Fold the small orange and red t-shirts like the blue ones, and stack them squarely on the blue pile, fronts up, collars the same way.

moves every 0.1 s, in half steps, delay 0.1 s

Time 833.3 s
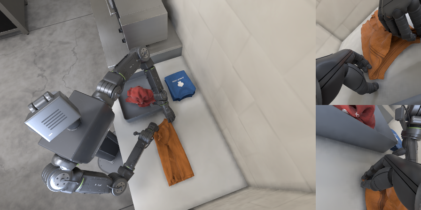C567 R476798331500600500535500594001t513531606i519543606m504545606r489539603l477540591e433748243 L504797350506599489451513586034t512484604i518437605m503437605r490437602l477435591e463702417

hold
Lt501502501
Lt501503501
hold
Lt501501501i500503500m500502500r500503500l500504500
Lt501498501i500506500m500505500r500505500l500506500
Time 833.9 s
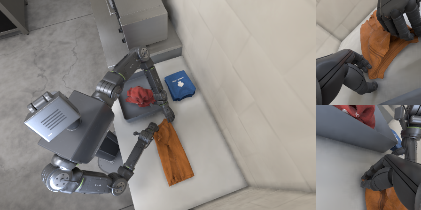C567 R476798331500600500535500594001t513531606i519543606m504545606r489539603l477540591e433748244 L504797350506599490451512587032t512482604i518437605m503437605r490437602l477435591e464701416

Lr500505500l500506500
Lt501497500i500506499m500505500r500505500l500505500
Lt501497500i500506499m500505500r500505500l500505500
Lt501497500i500505500m500505500r500505500l500505500
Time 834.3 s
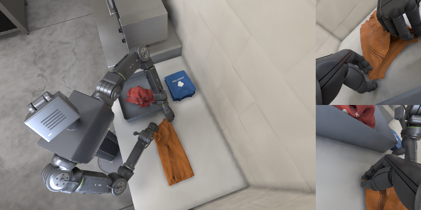C567 R476798331500600500535500594001t513531606i519543606m504545606r489539603l477540591e434748244 L503797351506599490451512587026t512480604i518442605m503442605r490442602l477442592e464701417

Lt501496500i500504500m500505500r500505500l500505500
Li500504500m500505500r500505500l500505500
Li500505500m500505500r500505500l500505500
L501508496t501495500i500505500m500505500r500505500l500505500
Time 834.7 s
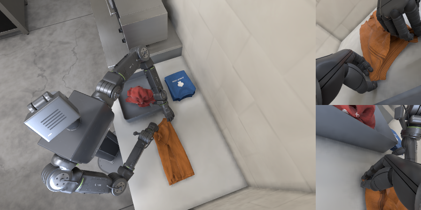C567 R476798331500600500535500594001t513531606i519543606m504545606r489539603l477540591e434748244 L503797351506599490451512587020t512480604i518447605m503449605r490449602l476448592e464701417

Li500506500m500505500r500505500l501505500
Lt501494500i500507499m500505500r500505500l501505500
Lt501494500i500507499m500505500r500506500l500505500
Lt501494500i500507499m500505500r500506500l500505500
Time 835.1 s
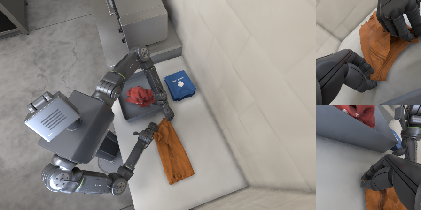C567 R476798331500600500535500594001t513531606i519543606m504545606r489539603l477540591e433748244 L504797350506599489451512587012t512477604i518451606m503455605r489455602l477454592e464702416

Lt500494500i499504500m500506500r500505500l500504500
Lt500493500i499501499
Lt500492500i499501499
Lt500491499i500500499
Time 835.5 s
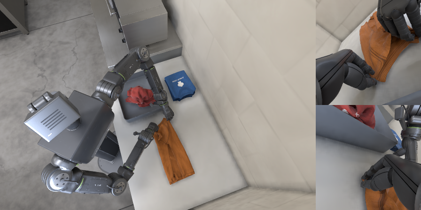C567 R476798331500600500535500594001t513531606i519543606m504545606r489539603l477540591e434748244 L504797350506599489451512587004t512474605i518455606m503460606r489461603l477460592e463702416

Lt500490499i500499499
Lt500490499i500498500
L500508500500500500500t500491499i500497500
Lt501491498i500505499m500502499
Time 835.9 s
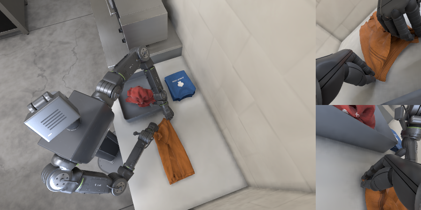C567 R476798331500600500535500594001t513531606i519543606m504545606r489539603l477540591e434748244 L504797350506599489451512587000t512468606i517457606m503461606r489461603l477460592e463702416

Lt502483493i500510496m501505497
Lt502476489i499514494m501507496
Lt502476488i498515493
Lt503479489
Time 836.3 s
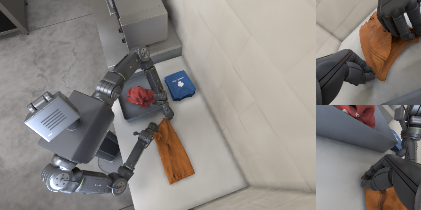C567 R476798331500600500535500594001t513531606i519543606m504545605r489539603l477540591e433748244 L504797350506599489452513587000t512462604i518458605m503463605r489461603l477460592e464702416

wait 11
Lt504481491
hold
hold
L496496501t503485493i498511495m501503498r500498500l499498500
L496484501t502500498i500498499m500493500r499489501l498491501
L494474501t501518501i500484501m500480501r499481501l499479501
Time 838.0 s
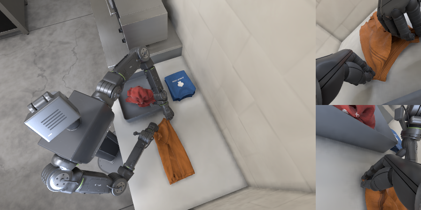C567 R476798331500600500535500594001t513531606i519543606m504545605r489539603l477540591e433748244 L504797350506599489452513587000t511460603i518458605m503462605r489460602l476459592e463702416

L492468498500502500500t501524501i501480500m500478501r499478500l501479500
L484466496500510500500i500483500m501485500r501485499
L481468495500518500500i499491499m501491499l501493499
L482476498500518500500
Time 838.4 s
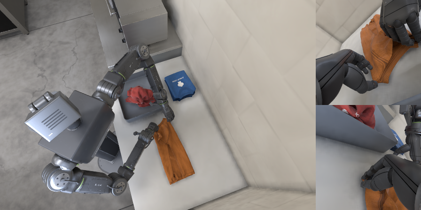C567 R476798331500600500535500594001t513531606i519543606m504545605r489539603l477540591e433748243 L503793350506599489454512588030t512482604i519439606m503440605r489438603l477437592e464698417

Li499499500m500497500
hold
hold
hold
